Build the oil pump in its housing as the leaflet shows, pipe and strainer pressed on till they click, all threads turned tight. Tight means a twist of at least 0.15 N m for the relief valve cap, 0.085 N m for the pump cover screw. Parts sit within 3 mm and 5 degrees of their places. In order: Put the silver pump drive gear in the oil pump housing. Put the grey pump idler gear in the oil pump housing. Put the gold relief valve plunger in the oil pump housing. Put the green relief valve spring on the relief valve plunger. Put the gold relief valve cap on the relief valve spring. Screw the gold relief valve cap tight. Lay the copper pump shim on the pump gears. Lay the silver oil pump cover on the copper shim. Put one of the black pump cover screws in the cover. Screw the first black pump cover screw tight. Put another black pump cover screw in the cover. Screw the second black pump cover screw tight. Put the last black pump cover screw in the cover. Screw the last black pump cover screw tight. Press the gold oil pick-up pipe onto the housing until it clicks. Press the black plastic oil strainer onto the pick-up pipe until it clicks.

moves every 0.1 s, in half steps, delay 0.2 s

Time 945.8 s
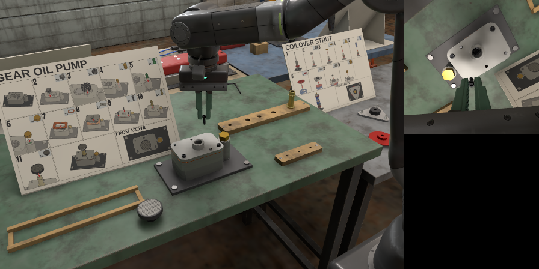C533 R497606434499600499400498495009e570517382

R486532497500478503500
hold
hold
hold
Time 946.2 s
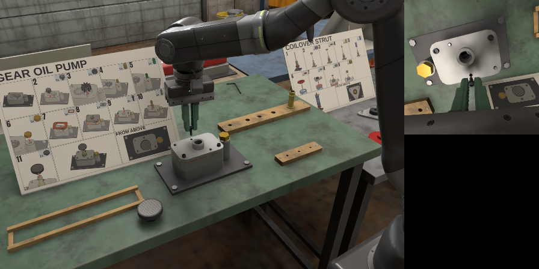C533 R490613433498600499405498468009e562520383

hold
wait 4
R503506500
R503514500
R501518499500500503500
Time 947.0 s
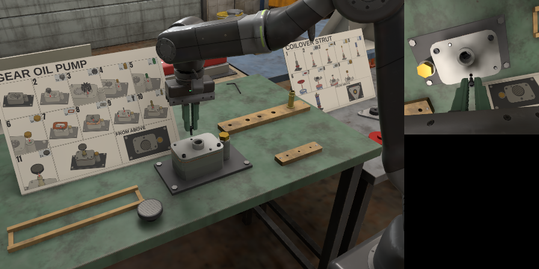C533 R490613433498600499405498468009e562520384

R501516499
R504516499
R503516500
R503516500
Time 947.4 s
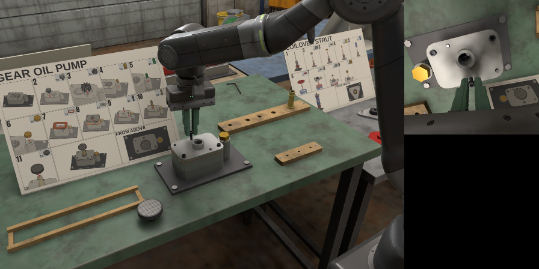C533 R490617433497600499405497468009e561521384

R503514500
R501508499
hold
hold
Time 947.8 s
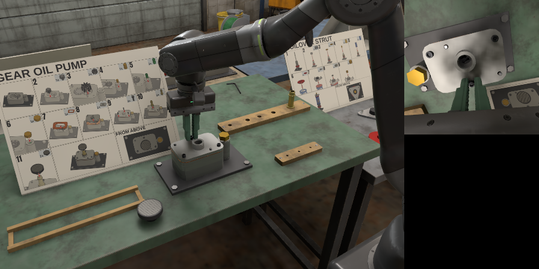C533 R490620433496600499405496468009e560521384

R504502499500548500500
R504502499500596500500
R504502499499616499500
R504502499499618499500
R504502499499618499500
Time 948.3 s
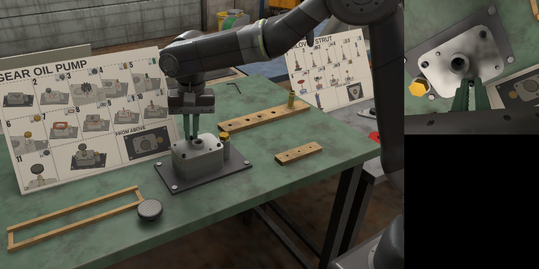C533 R490620433496600501401496512009e560521384

R504502499500618500500
R504502499500618500500
R504502499499618499500
R504502499499618499500
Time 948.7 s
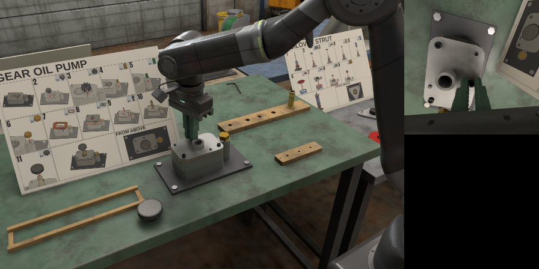C533 R490620433498600503446497584009e560521384

R504502499499618501500
R504502499499618501500
R503502497499618501500
R504502499500618500500
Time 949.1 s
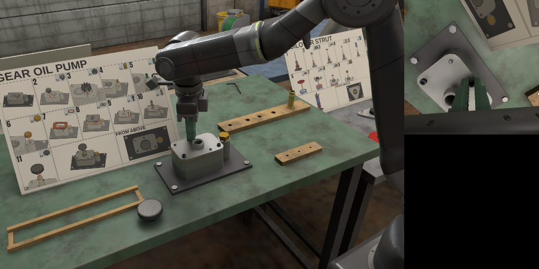C533 R490620433500600502529498596009e559522384

R504502499499618501500
R504502499499618501500
R504502499499618501500
R504502499500618500500
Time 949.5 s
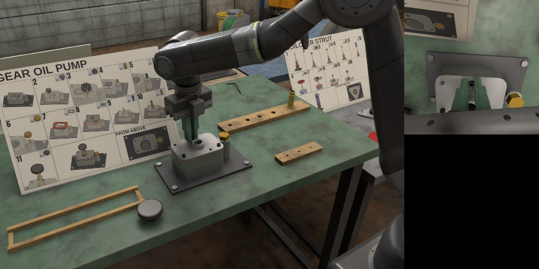C533 R490620433501600501592499540009e558522384

R504502499500618500500
R504502499500618500500
R504502499501618501500
R504502499501618501500
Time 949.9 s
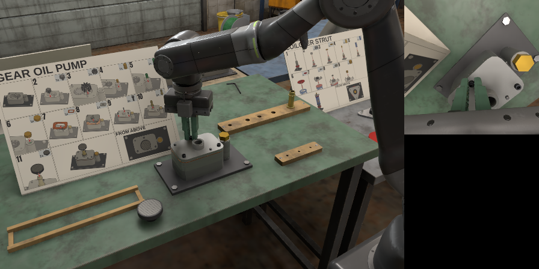C533 R490620433501600500590499456009e558522385

R504502499501618501500
R504502499500618500500
R503502497500610500500
R503502497500570500500
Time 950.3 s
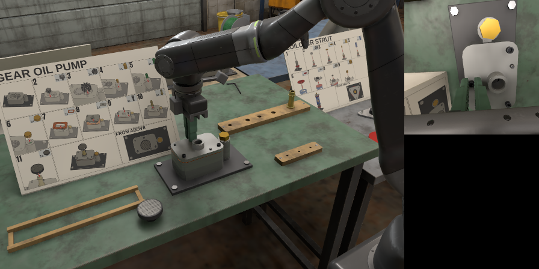C533 R490620433500600500524500403009e559522385

R503502497500526500500
hold
hold
R504502499500500500510
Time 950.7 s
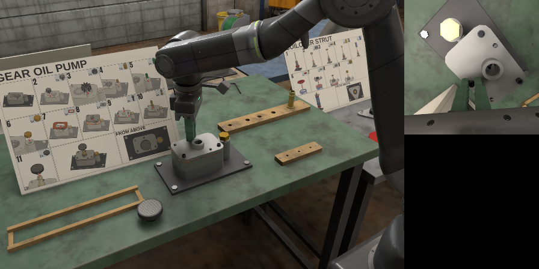C533 R490620433500600500483500401009e559522385

R504502499500500500508
hold
hold
R501500499
hold
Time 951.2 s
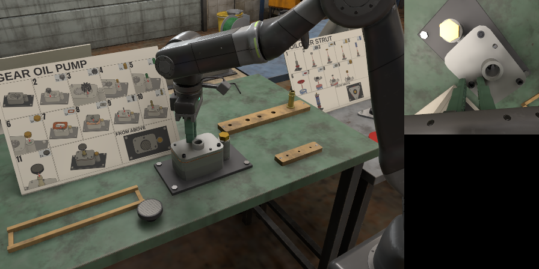C533 R490621433500600500483500401017e559522385

R501498499500492500500
R501496499500450500500
R503494500500406500500
R503492500500386500500
R503492500500382500500
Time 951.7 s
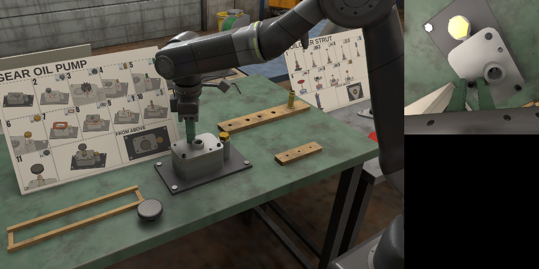C533 R490620433501600500508500400017e559522384

R503494500499380501500
R503496500499380501500
R503498500500380500500
R501500499500380500500
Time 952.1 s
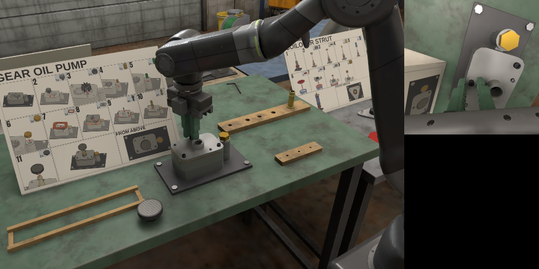C533 R490619433500600500588500452017e559522384

R501500499500380500500
R503498500500380500500
R504498499500380500500
R504498499500380500500
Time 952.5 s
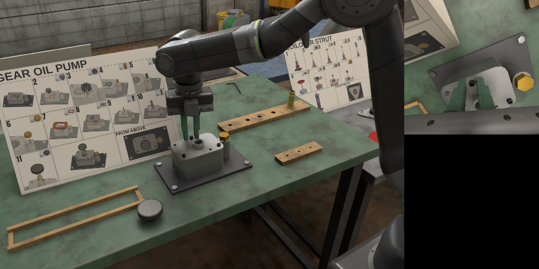C533 R490619433500600500592500538017e559522384

R503498500500380500500
R501498499500380500500
R501498499500380500500
R503498500500380500500
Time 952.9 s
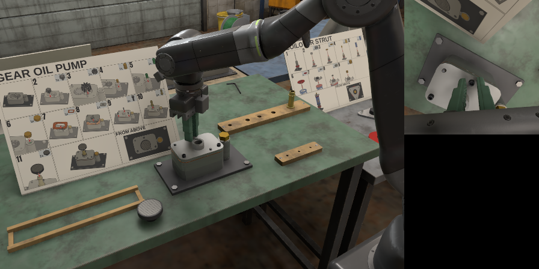C533 R490619433500600500539500592017e559522384

R503498500500380500500
R503498500500380500500
R501498499500380500500
R503498500500380500500
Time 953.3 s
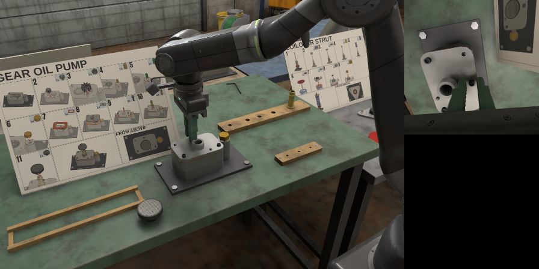C533 R490619433500600500443500582017e559522384

R504498499500380500500
R504498499500382500500
R501498499500382500500
R501498499500380500500
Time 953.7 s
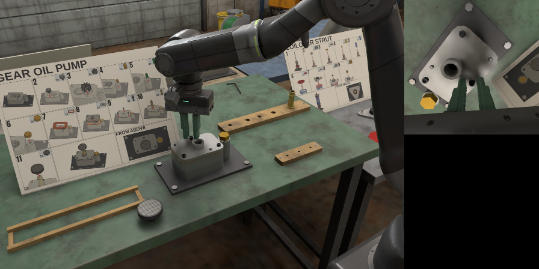C533 R490619433501600500400501508017e559522384

R503500500500380500500
R503498500499388501483
R503498500499430501500
R503498500500474500500
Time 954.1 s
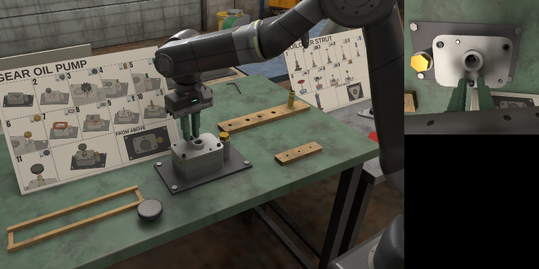C533 R490619433501600500430500429017e559522384

hold
hold
hold
R501498499501508501500
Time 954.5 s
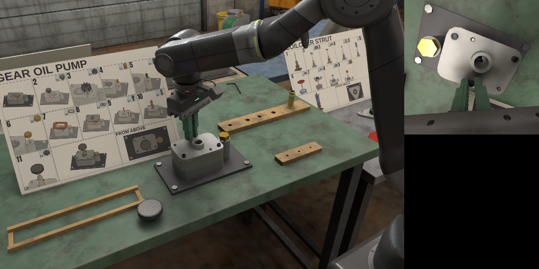C533 R490619433501600500439500421009e559522384

R501498499501550501500
R503498500500594500500
R503498500500616500500
R503498500500620500500
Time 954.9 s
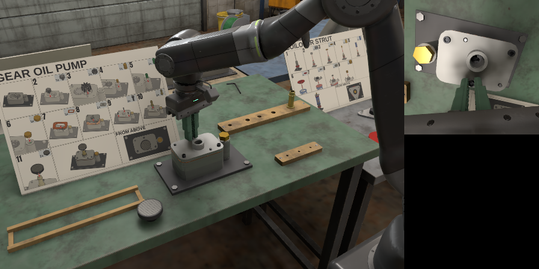C533 R490619433500600500421500439009e559522384

R503498500501620501500
R503498500501618501500
R503498500500618500500
R503498500500620500500
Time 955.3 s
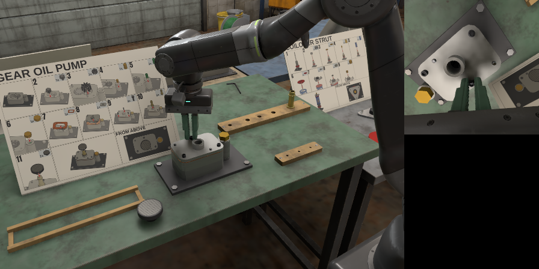C533 R490619433500600500406500533009e559522384

R504498499500620500500
R504498499500620500500
R504498499500620500500
R504498499500620500500
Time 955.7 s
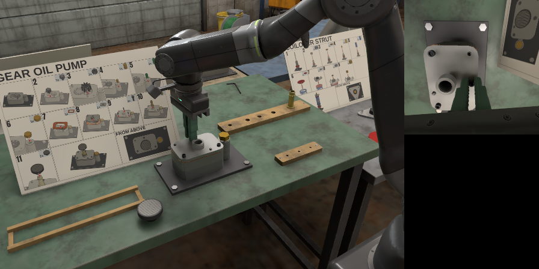C533 R490619433500600500466500594009e559522384

R504498499500620500500
R504498499500620500500
R504498499500620500500
R504498499500620500500
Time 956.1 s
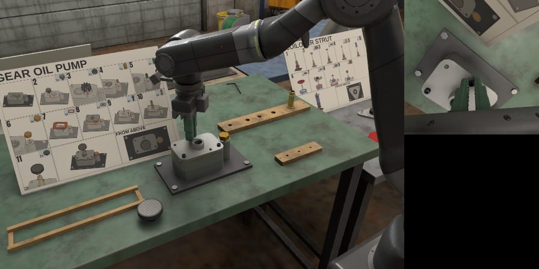C533 R490620433500600500552500585009e559522384

R504498499500620500500
R504498499500620500500
R503498497500620500500
R503498497500620500500
